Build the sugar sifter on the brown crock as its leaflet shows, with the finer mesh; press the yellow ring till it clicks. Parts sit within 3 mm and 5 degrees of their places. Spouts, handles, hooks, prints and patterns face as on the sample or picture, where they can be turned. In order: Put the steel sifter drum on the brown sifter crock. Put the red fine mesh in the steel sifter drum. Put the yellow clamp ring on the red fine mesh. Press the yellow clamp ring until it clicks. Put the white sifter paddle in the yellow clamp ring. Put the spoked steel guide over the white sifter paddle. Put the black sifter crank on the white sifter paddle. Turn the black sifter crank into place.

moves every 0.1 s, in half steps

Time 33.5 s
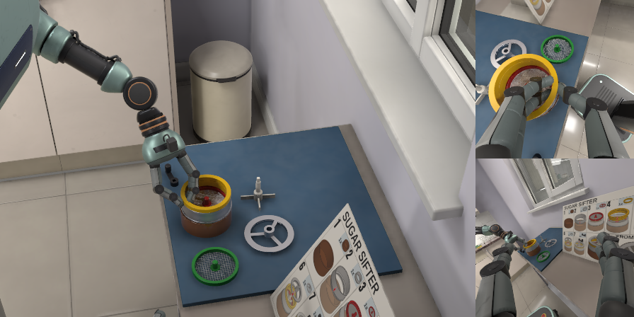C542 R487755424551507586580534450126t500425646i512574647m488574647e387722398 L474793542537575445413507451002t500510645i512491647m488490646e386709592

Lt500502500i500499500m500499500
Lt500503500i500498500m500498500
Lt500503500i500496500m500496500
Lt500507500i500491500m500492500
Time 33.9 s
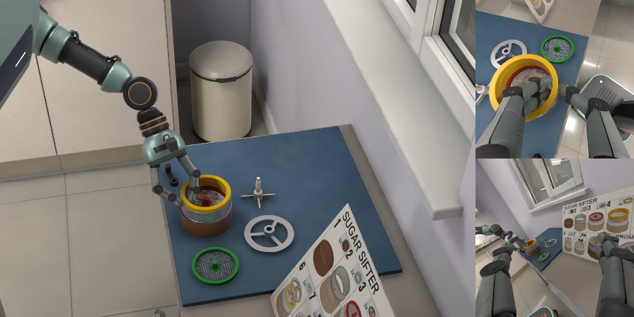C542 R487755424551507586580534450126t500425646i512574647m488574647e387722398 L474793542537575445413507451008t500513645i512488647m488488646e386709592

Lt500516500i500484499m500484500
Lt500522500i500478499m500478500
Lt500526500i500474500m500473500
Lt500522500i500477500m500478500
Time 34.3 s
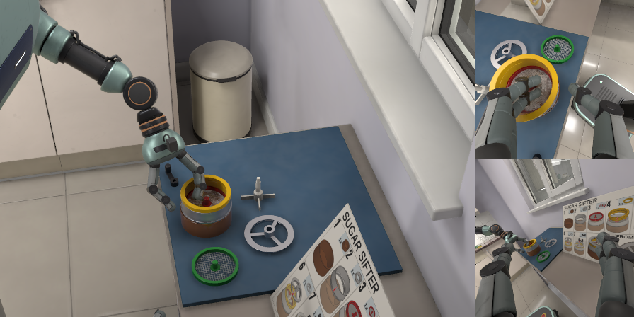C542 R487755424551507586580534450126t500425646i512574647m488574647e387722398 L474793542537575445413507451050t500534646i512467647m488467647e386709592

Li500485500
hold
Lm500497500
hold
hold
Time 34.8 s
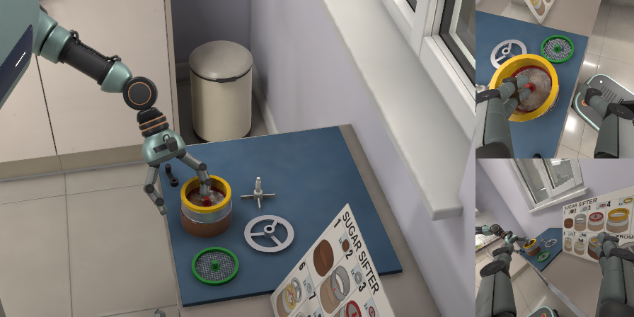C542 R487755424551507586580534450126t500425646i512574647m488574647e387722398 L474793542537575445413507451078t500548646i512453647m488453647e386709592

hold
L499492502
L499480502
L502470501
L510462503
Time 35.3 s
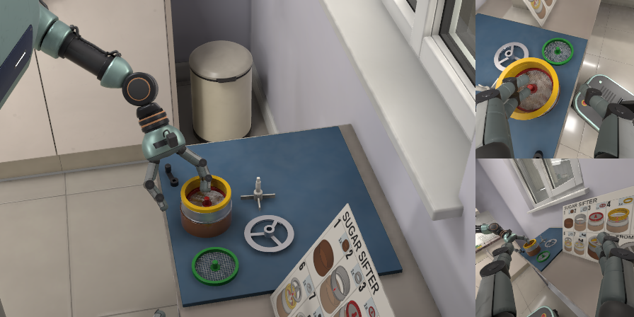C542 R487755424551507586580534450126t500425646i512574647m488574647e387722398 L474789542537575445413507451078t500548646i512453647m488453647e386707595

L525468510503500500500
L542480515
L545492517503500500500
L537496514504500501500
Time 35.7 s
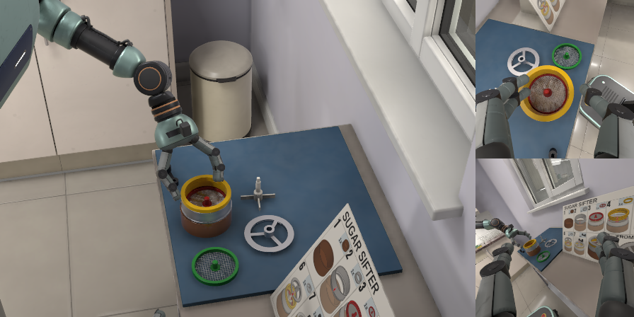C542 R487755424551507586580534450126t500425646i512574647m488574647e387722398 L482785545537576446413508452078t500548646i512453647m488453647e392706598

L521498509
L505498504
hold
L498498499
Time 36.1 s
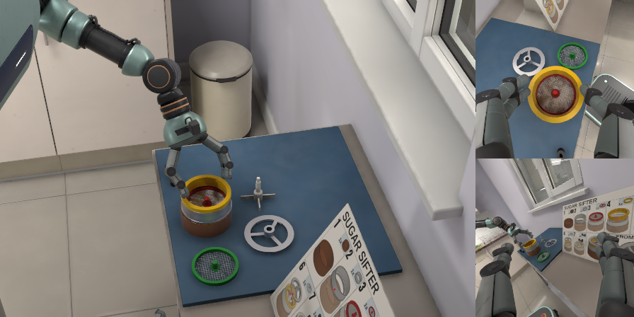C542 R487755424551507586580534450126t500425646i512574647m488574647e387722398 L485785546536577447413508452078t500548646i512453647m488453647e394707598

hold
L500502500
L498512499501500498500
L497518498
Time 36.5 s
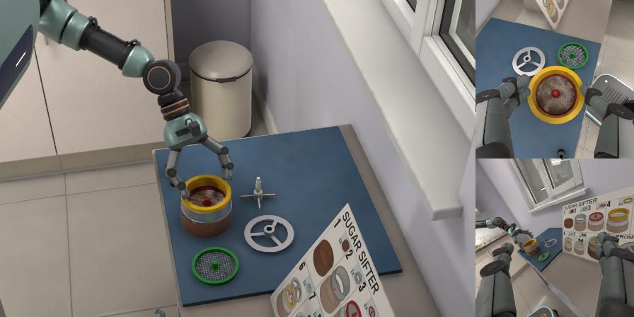C542 R487755424551507586580534450126t500425646i512574647m488574647e387722398 L485786546537577447413509452078t500548646i512453647m488453647e394708597

L497520498
L498518499
L496522502
L498526503
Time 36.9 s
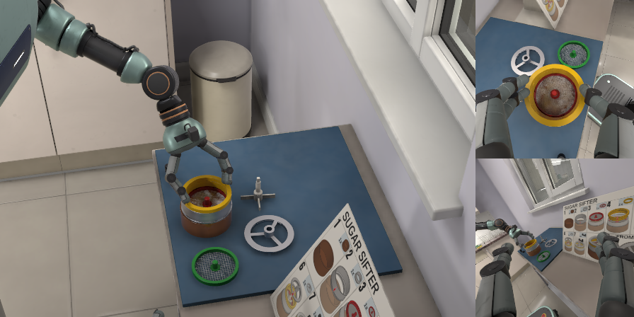C542 R486754424551507586580534450126t500425646i512574647m488574647e387721398 L485788546538576447413510452078t500548645i512453647m488452646e394709595

L499526504
L499528504
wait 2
L499528504t500502501m500502502
L499530504
hold
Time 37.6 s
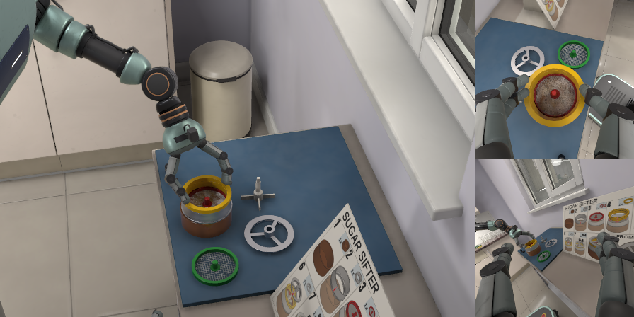C542 R486754424551507586580534450126t500425646i512574647m488574647e387722398 L485788546539576447413511452078t500548645i512453647m488451646e394710594

L499528504
L499520504t500503501m500503503
L498510503
L499500504
L499488502
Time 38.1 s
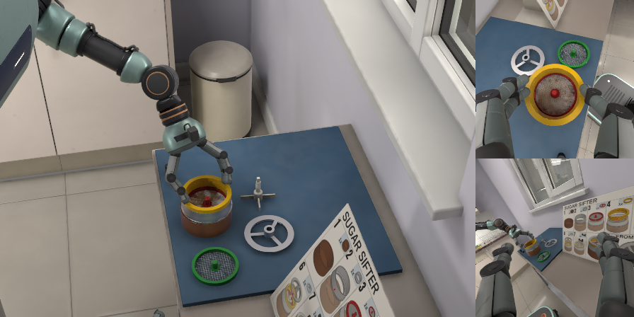C542 R487755424551507586580534450126t500425646i512574647m488574647e387722398 L485788546538576448413510452079t500549646i512453647m488453648e394709595

L497474500t500501500i500501500m500499500
L498464499t500495500i500503500m500501499
L497476500t500491499i500506500m500503498
Lt500498499i500501500m500497499
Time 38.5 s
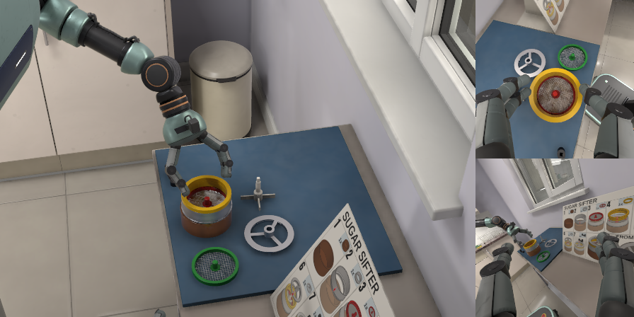C542 R487755424551507586580534450126t500425646i512574647m488574647e387722398 L485783546537577448413509452074t500546646i512455647m488455647e394706600

Lt500503499i500497500m500498499
L498500499t500505500i500496500
L500500500t500495500i500505500m500504500
L508498509502498497500t500488500i500512500m500512500
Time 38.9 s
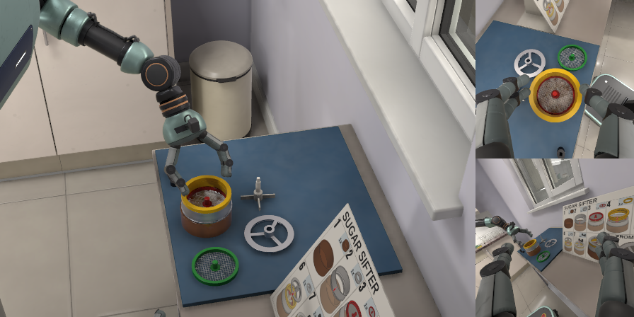C542 R487755424551507586580534450126t500425646i512574647m488574647e387722398 L485783546537577448413509452076t500547645i512454647m488454647e394706600

L520498520506496495500t500488500m500512500
L539500538513492490500t500488500i500512500m500512500
L557500554518486486500t500488500i500512500m500512500
L565500563519484485500t500488500i500512500m500512500
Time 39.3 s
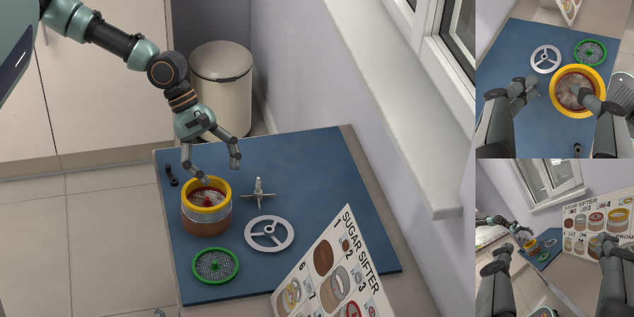C542 R487755424551507586580534450126t500425646i512574647m488574647e387722398 L494783554545578457417519448047t500532646i512469647m488467647e398705601

L568504565521484483500t500497499i500503499m500503499
L558526555518486486500t500488497i500510498m500510498
L543546539515488491500t500498500i500502500m500502500
L521546519509494495500t500490498i500508499m500508499
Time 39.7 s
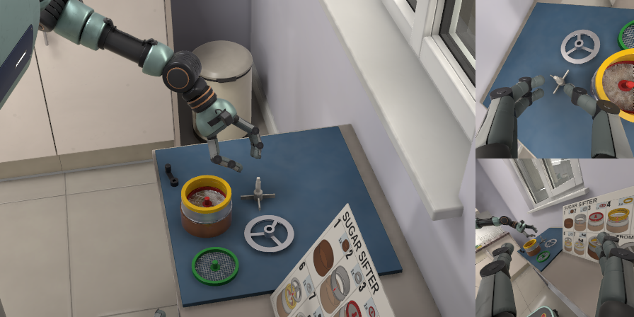C542 R487755424551507586580534450126t500425646i512574647m488574647e387722398 L507788567556578473425534443027t500521644i512478646m488477646e403710596

L504534505t500502502i500499501m500500501
L497518500
hold
Li500499500
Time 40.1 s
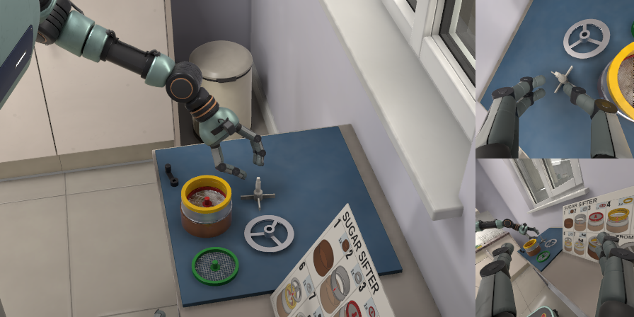C542 R487755424551507586580534450126t500425646i512574647m488574647e387722398 L508793567557578474426536443028t500523646i512477647m488477647e403713593

Lt500501500
L500500497t500499500
L506510489t500495498i500503499m500503499
L512522481500498500500t500498500i500502500m500503500
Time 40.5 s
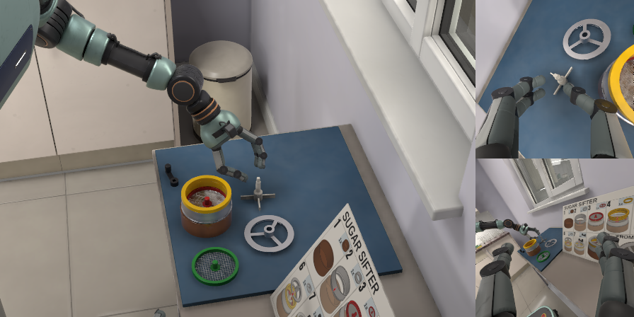C542 R487755424551507586580534450126t500425646i512574647m488574647e387722398 L509795566557578474426536443025t500521645i512478646m488478646e404714591

L514524478t500497499i500502500
L514522478t500494498i500504499m500505499
L509518485t500501500i500501500m500501500
L507512491m500499500
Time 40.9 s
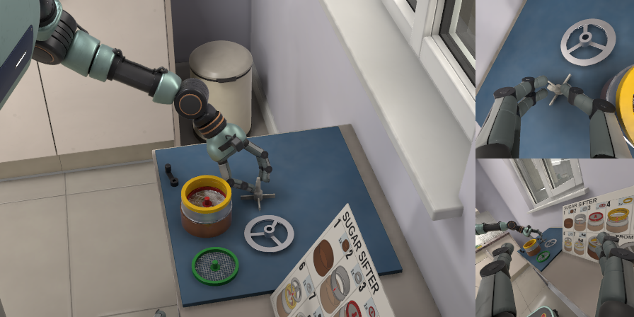C542 R487755424551507586580534450126t500425646i512574647m488574647e387722398 L512800562557578475426535442020t500518644i512481646m488482646e407719584

Li500499501
L498500499t500502501
hold
hold
Lt500496500i500504500m500503500
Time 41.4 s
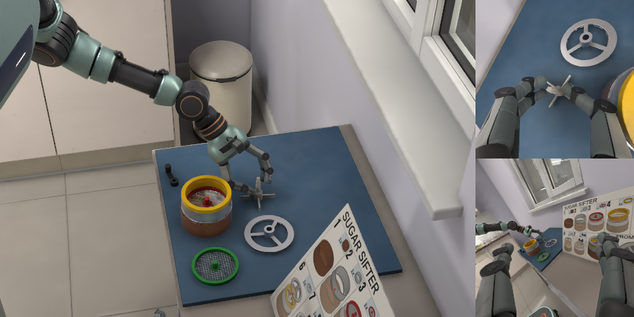C542 R487755424551507586580534450126t500425646i512574647m488574647e387722398 L512801561557578475426536442024t500521646i512480647m488480646e408720583

Lt500495500i500505500m500504500
Lt500495500i500505500m500504500
Lt500495500i500505500m500504500
Lt500495500i500505500m500504500
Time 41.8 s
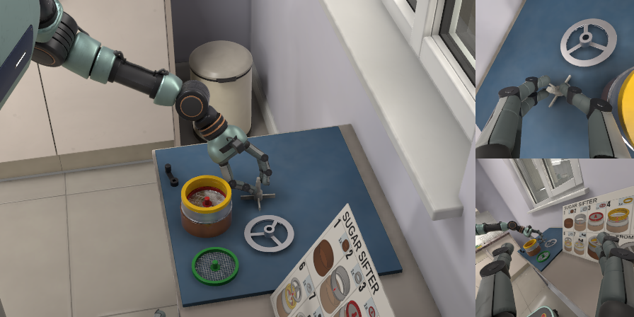C542 R487755424551507586580534450126t500425646i512574647m488574647e387722398 L512801561557578475426536442013t500515646i512486647m488484646e408720583

Lt500495500i500505500m500504500
Lm500504500
Lt500499500i500501500m500502500
Lt500496499i500503499m500502500
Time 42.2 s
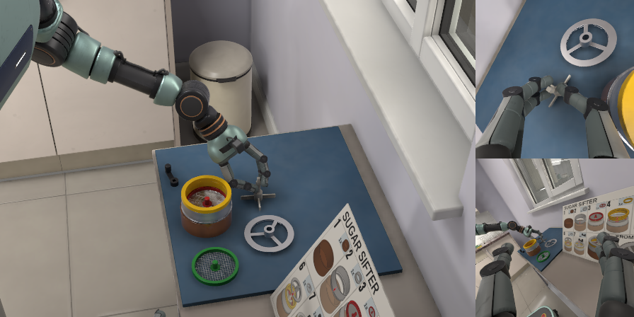C542 R487755424551507586580534450126t500425646i512574647m488574647e387722398 L512801561557578475426536442006t500512646i512489647m488488646e408720583

Lt500493497i500506498m500505498
Lt500492497i500507498m500506498
Lt500494497i500504498
Lt500496498i500502499
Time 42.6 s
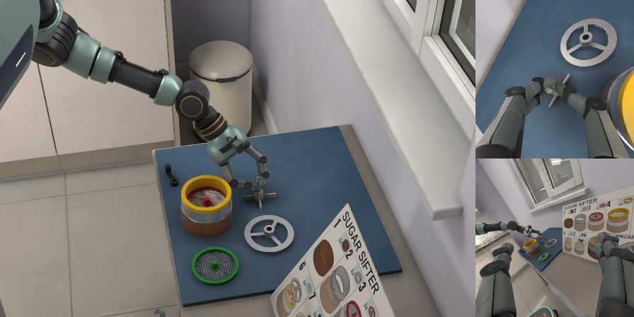C542 R487755424551507586580534450126t500425646i512574647m488574647e387722398 L512801561557578475426536442000t500509644i512495645m488488646e408720583

Lt500497499i500500501m500504499
Li500499501
hold
L500496500t500498499m500503499
